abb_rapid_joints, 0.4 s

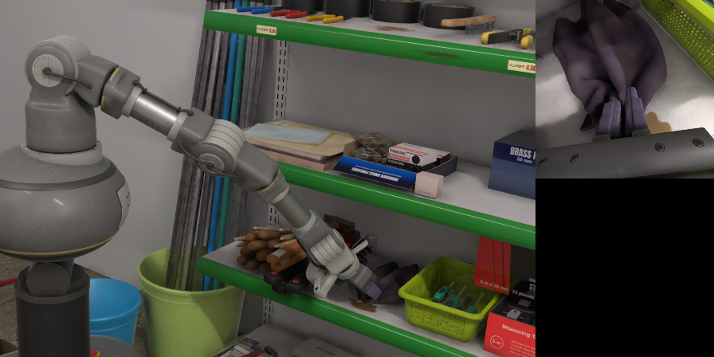R joints 16 109 31 35 57 13 66, 748 8 473, 65 32 -69, 44 -90 0, 9. Torso joints 21. Camera 187 -1612 1293, 17 94 -31, 99 -16 5
MoveAbsJ [16.4,109.2,30.5,35.0,56.5,12.6,66.1], vmax, fine, tool0;
g_MoveTo 8.8;
Set_torso [20.9];

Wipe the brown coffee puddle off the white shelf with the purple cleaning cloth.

MoveAbsJ [19.1,108.8,26.6,34.3,55.9,15.8,68.9], vmax, fine, tool0;
g_MoveTo 4.4;
